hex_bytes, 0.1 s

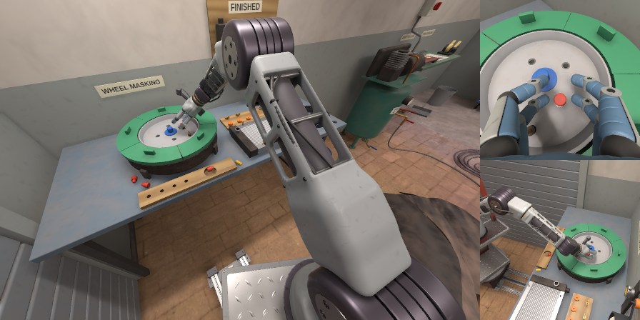R -291 425 672, -72 69 7, 10 0 100, 34, tips 18 -25 147, 18 25 147, -18 26 147, -18 -26 147. Base. Camera 551, 0 72 69, 100 0 0

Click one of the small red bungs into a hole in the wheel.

8067FF7FB800800800BB5800800800800800800800800800800800800800800800
